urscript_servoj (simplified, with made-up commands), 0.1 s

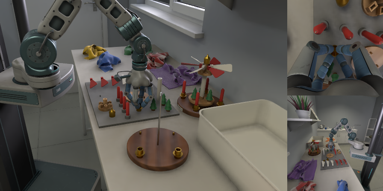R joints 42 -71 30 115 0 35 -56, 496 63 50, 0 0 -100, 9 100 0, 15, tips 0 -18 157, 16 0 157, 0 17 157, -19 0 157. Torso joints 583. Base. Camera 683 -854 563, -16 88 -45, 98 19 3
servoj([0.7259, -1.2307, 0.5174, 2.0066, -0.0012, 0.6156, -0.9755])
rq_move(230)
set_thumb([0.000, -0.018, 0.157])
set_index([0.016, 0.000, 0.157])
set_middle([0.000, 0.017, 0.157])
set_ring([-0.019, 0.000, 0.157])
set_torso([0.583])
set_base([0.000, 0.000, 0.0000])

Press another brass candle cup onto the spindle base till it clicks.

servoj([0.7273, -1.1806, 0.4875, 1.9586, -0.0019, 0.6940, -1.0002])
rq_move(254)
set_thumb([0.000, -0.008, 0.151])
set_index([0.001, 0.000, 0.149])
set_middle([0.000, 0.000, 0.148])
set_ring([-0.003, 0.000, 0.148])
set_base([0.000, 0.000, -0.0002])
